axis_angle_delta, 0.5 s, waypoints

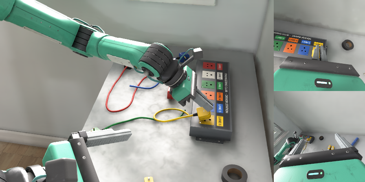R 586 -284 1136, 77 56 -30, 47 -82 -32, 110. L 744 164 897, 74 -5 -67, -8 -100 -2, 4. Camera 618 -589 1514, -8 79 -61, 99 10 -1

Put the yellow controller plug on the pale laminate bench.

right position: 0.1 0.0 0.0; rotation: -0.18 -0.89 -0.41 0.1
left position: -0.4 -0.4 0.0; rotation: 0.82 0.05 0.57 18.8; gripper: 5.6
